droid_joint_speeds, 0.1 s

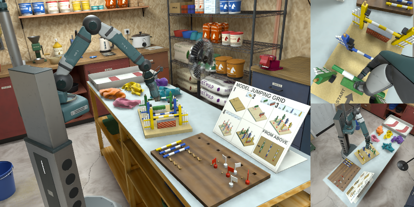R joints 39 31 109 28 110, 496 -317 128, 65 21 -74, -58 -50 -65, 0, tips 15 36 124, 16 59 125, 7 44 67. Torso joints 703. Base. Camera -702 -1179 684, 74 55 -37, 57 -82 -7

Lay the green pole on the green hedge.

[-0.03, 0.16, -0.02, -0.12, 0.03, 1.00, 0.000, 0.000, 0.000, 0.000, 0.000, 0.000, 0.000, 0.000, 0.000, 0.001, 0.000, 0.000, 0.00]
